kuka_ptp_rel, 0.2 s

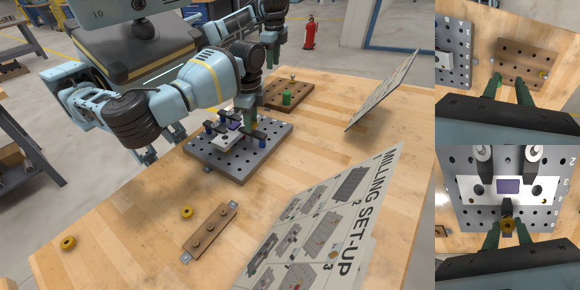R joints 125 3 -85 85 -86 95 -112, 477 59 102, 1 1 -100, -25 97 0, 32. L joints 143 74 -91 125 -71 104 -126, 378 343 168, -1 0 -100, -2 100 0, 34. Torso joints 366. Base. Camera 812 -376 508, -58 49 -65, 73 66 -15

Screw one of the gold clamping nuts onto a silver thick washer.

R: PTP_REL {A1 0.12, A2 0.18, A3 -0.18, A4 -0.01, A5 0.37, A6 -0.36, A7 24.10}
R: GRIP(20.7)
